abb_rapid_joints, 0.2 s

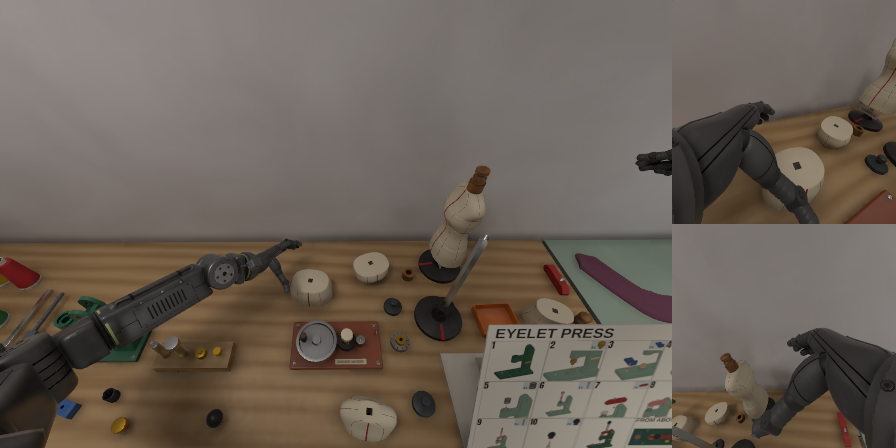R joints 79 78 -69 58 138 -67 -2, 541 -501 440, 12 80 -59, 99 -14 0, 81, tips 13 -19 99, 17 97 100, 3 98 100, -11 99 98, -24 96 80. L joints 30 48 -55 91 80 -21 31, 530 138 127, -2 -74 -67, -100 3 0, 81, tips 13 31 88, 18 -110 90, 3 -111 90, -11 -111 88, -26 -105 70. Torso joints 819. Base. Camera 133 5 719, 69 5 -72, 8 -100 0
T_ROB_R: MoveAbsJ [79.3,77.9,-69.4,58.1,138.3,-67.4,-1.5], vmax, fine, tool0;
T_ROB_R: g_MoveTo 80.6;
T_ROB_R: Set_thumb [12.8,-19.3,98.6];
T_ROB_R: Set_index [17.5,97.5,100.4];
T_ROB_R: Set_middle [3.1,98.3,100.4];
T_ROB_R: Set_ring [-10.9,99.0,97.5];
T_ROB_R: Set_little [-23.7,96.0,79.7];
T_ROB_L: MoveAbsJ [29.5,48.1,-55.0,91.0,79.8,-21.0,30.5], vmax, fine, tool0;
T_ROB_L: g_MoveTo 80.6;
T_ROB_L: Set_thumb [13.1,31.4,88.5];
T_ROB_L: Set_index [17.6,-109.8,89.7];
T_ROB_L: Set_middle [3.2,-110.8,90.5];
T_ROB_L: Set_ring [-10.7,-111.0,87.7];
T_ROB_L: Set_little [-25.9,-104.7,70.5];
Set_torso [818.5];
Set_base [0.0,0.0,0.0];

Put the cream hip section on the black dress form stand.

T_ROB_R: Set_index [17.6,101.0,98.2];
T_ROB_R: Set_ring [-10.8,99.1,97.5];
T_ROB_R: Set_little [-23.6,95.6,80.2];
T_ROB_L: MoveAbsJ [27.4,41.8,-56.4,82.8,83.4,-16.7,21.5], vmax, fine, tool0;
T_ROB_L: Set_thumb [13.1,31.5,88.4];
T_ROB_L: Set_middle [3.3,-110.9,90.3];
T_ROB_L: Set_ring [-10.6,-111.2,87.2];
T_ROB_L: Set_little [-25.7,-104.7,70.1];
Set_base [0.0,-0.1,0.0];
